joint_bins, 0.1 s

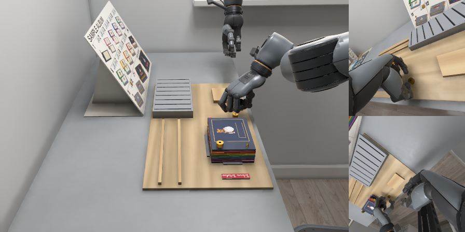R joints 38 90 -52 96 132 -71 87, 489 -330 150, -9 96 -26, 2 -26 -97, 15, tips 17 31 124, 25 63 125, 6 62 125, -13 40 66. L joints 69 10 -95 92 40 -97 136, 470 -109 31, 0 -1 -100, -85 -53 0, 12, tips 17 -26 108, 26 -66 109, 6 -44 75, -13 -40 67. Torso joints 672. Base. Camera 551 816 582, 10 -84 -53, -99 -11 -1

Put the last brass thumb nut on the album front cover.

128 128 128 128 128 128 128 42 128 128 128 128 128 128 128 128 128 128 128 128 127 127 127 127 128 129 128 33 128 128 128 128 128 128 128 128 128 128 128 128 128 128 128 128
